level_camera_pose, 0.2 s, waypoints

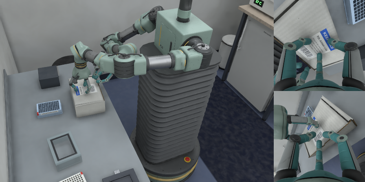R -190 899 1124, -75 56 -35, 51 83 25, 22, tips 0 -19 146, 16 9 147, -16 9 147. L -259 922 1061, -4 100 -1, -94 -4 -33, 52, tips 0 34 146, 29 -17 146, -30 -17 147. Base. Camera 1842, 3 66 75, 100 -4 0
R453725531425556465551583525022t500500500i500500500m500500500 L435731515496600499406496467052t500500500i500500500m500500500 B500500500

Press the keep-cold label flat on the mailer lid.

R442720542437566459555575537029t500496500i503502500m497502500 L435731515500600500405500467053i500500501m500499500
